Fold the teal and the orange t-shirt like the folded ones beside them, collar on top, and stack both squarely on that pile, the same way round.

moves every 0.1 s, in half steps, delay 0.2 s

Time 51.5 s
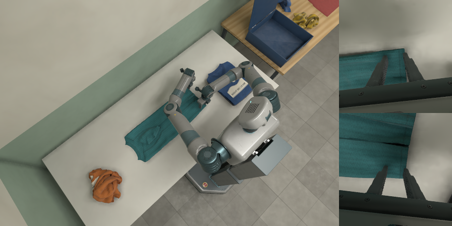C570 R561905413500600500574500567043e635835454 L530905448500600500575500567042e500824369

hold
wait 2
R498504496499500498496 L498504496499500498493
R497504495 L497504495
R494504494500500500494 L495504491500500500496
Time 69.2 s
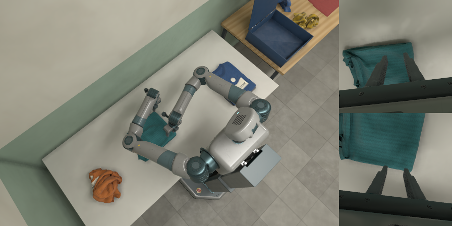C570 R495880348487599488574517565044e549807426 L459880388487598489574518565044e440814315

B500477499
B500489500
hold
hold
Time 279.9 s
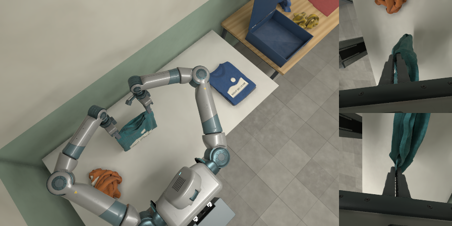C570 R464806363517597481436526572004e535751391 L420806323517596480436526572008e378742257

hold
hold
R501498497
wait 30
B500499500
B500496500
B499490500
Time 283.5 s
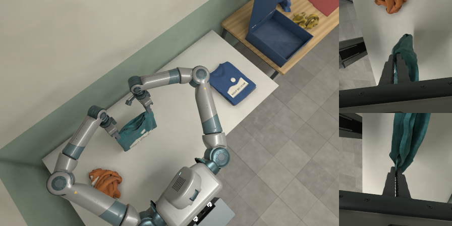C570 R464806363517597481436526572004e535751391 L419806323517596480436526572008e378742256

B499484500
R507498501498500501500 B499478500
B499473500
B498468500
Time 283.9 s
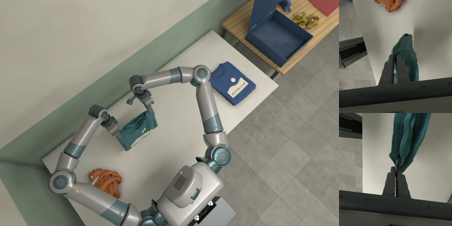C570 R466806364518597481436526572004e538751393 L422806325518596480436526572008e381742259

B498464500
B497459500
B497454500
B497450500
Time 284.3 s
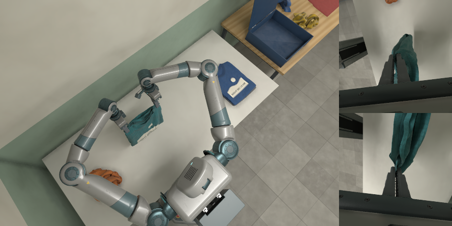C570 R477806374517597480436526572004e549751402 L433806334517596480436526572008e392742267

B497447500
B497443500
B497439500
B496436500
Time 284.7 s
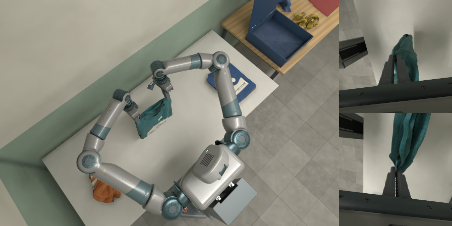C570 R494806387517597480436526572004e566751415 L450806347517596480436526572008e409742281

B496434500
B496432500
B496430500
B496428500
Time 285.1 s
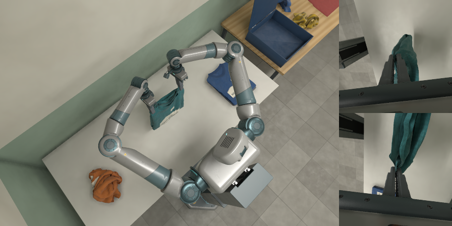C570 R516806404517597480436526572004e588751433 L472806365517596480436526572008e431742298

B496428500
B496428500
B496427499
B496427500
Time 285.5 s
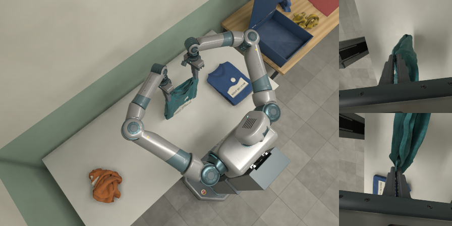C570 R538806422517597480436526572004e613751452 L493806382517596480436526572008e455742318

B496428500
B496430500
B496432500
B496433500
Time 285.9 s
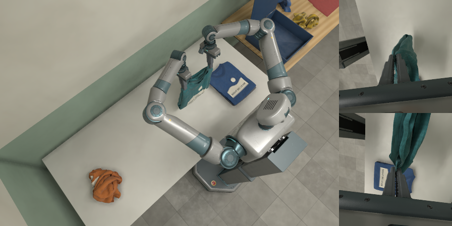C570 R563806442517597480436526572004e638751473 L519806402517596480436526572008e480742338

B496435500
B496439500
B496442500
B497445500
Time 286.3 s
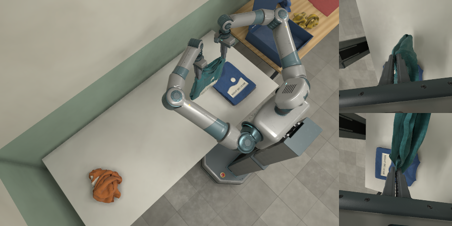C570 R587806461517597480436526572004e661751491 L542806421517596480436526572008e504742357

B497449500
B497454500
B498458500
B498462500
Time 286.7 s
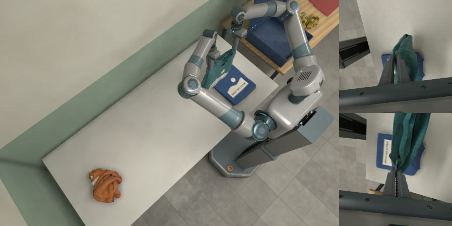C570 R607806477517597480436526572004e680751506 L563806437517596480436526572008e523742372

B498467500
B498472500
B499478500
B499483500
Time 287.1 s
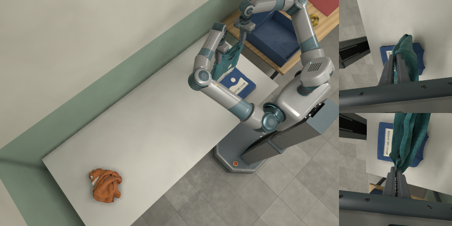C570 R622806489517597480436526572004e694751517 L578806449517596480436526572008e536742383

B500488500
hold
hold
hold
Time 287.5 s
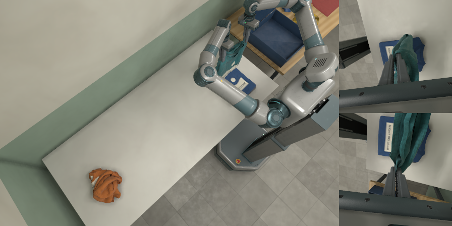C570 R629806494517597480436526572004e700751522 L584806454517596480436526572008e542742388

hold
hold
hold
hold
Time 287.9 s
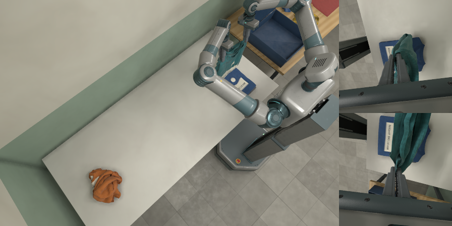C570 R628806494517597480436526572004e700751522 L584806454517596480436526572008e542742388

hold
hold
hold
hold
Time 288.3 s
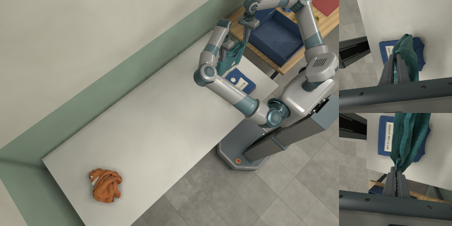C570 R629806494517597480436526572004e700751522 L584806455517596480436526572008e543742388

R503498496 L503498496
R504498495 L504498495
R508498493 L508498493
R513496491 L513496491
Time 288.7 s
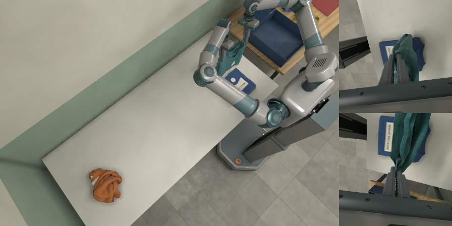C570 R628806494517597480436526572004e700751522 L584806454517596480436526572008e542742388

R517496489 L518496488
R523496487 L522496486
R525496484 L525496484
R531496481 L529496482
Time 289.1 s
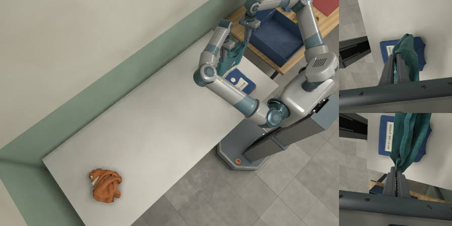C570 R630806493517597480436526572004e701751522 L586806454517596480436526572008e542741388

R534496479499500498500 L534496479
R538496477 L539496476
R542496472 L542498472499500498500
R545496470 L545498470
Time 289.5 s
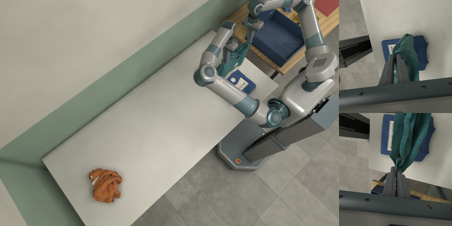C570 R635806490517597480436526572004e705751523 L591805451517597480436526572008e543741387

R550496466 L550498466
R550496463497498499500e536498503 L553496464499498498500
R555496458e535494501 L555496458
R555496456 L555496456e508474493
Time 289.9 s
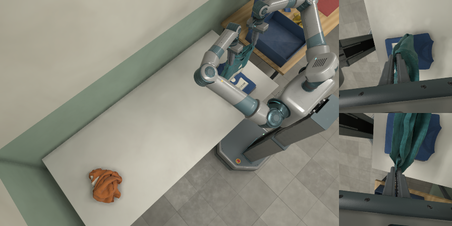C570 R642805486517596480436526572004e710751524 L598805446518596480436527572008e543739387

R554496452499500498500 L555498451e516452487
R552498449 L553498448499500498500e524434482
R551500447498500496500 L550500445496500497500e526432481
R550500445495500496500 L547500444495498496500e526436481
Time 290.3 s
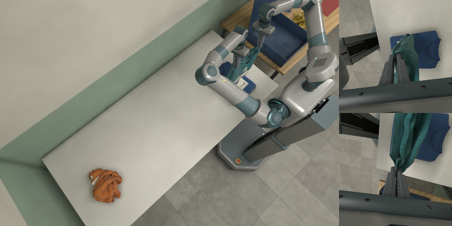C570 R651805479518596480436527572004e717750524 L607805440518596480436527572008e544735385

R549502443 L546504443495498496500e527442483
R549506443495500496500 L546506443495498496500e526448485
R549510443495500496500 L547510444495500496500e526454490
R547512444494498494500 L545512445495500496500e527458492
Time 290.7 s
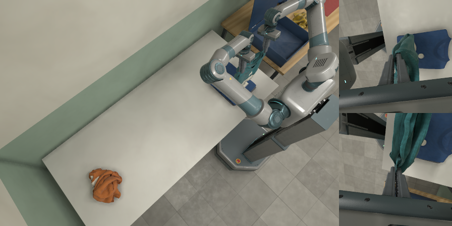C570 R659806471519596478436529571004e721749524 L615806431520596478436530571008e549724382

R543514449 L543514449495500496500e525464495
R539514455495500496500 L538514454e522472499
R533514461495500496500 L533514461495500496500e517480502
R529516466495500496500 L529516466e512488505
